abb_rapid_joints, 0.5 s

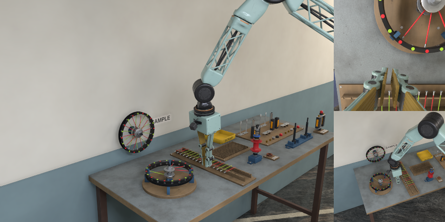R joints 3 52 101 -13 31 -34, 799 -80 95, -7 -12 -99, 68 -74 4, 10. Torso joints 260. Base. Camera 802 1319 733, 12 -95 -28, -99 -12 0
MoveAbsJ [3.0,52.2,101.1,-13.4,31.0,-33.7], vmax, fine, tool0;
g_MoveTo 10.0;
Set_torso [259.6];
Set_base [0.0,0.0,0.0];

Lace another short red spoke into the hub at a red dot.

MoveAbsJ [4.0,52.9,108.3,-17.1,25.3,-37.7], vmax, fine, tool0;
